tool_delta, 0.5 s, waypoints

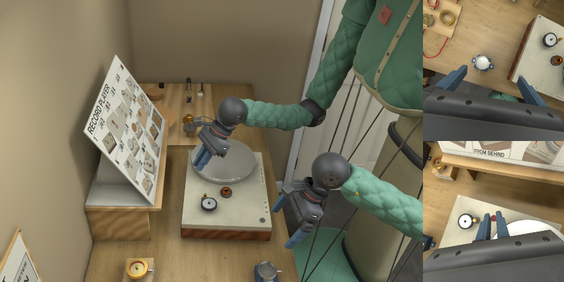R -12 802 892, -47 84 -25, -47 0 88, 13. L 219 781 638, -41 91 -7, -16 0 99, 110. Base. Camera 1790, 2 62 79, 100 -4 0

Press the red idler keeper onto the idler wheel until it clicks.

R501421522504500494487 L500500500 B500500501
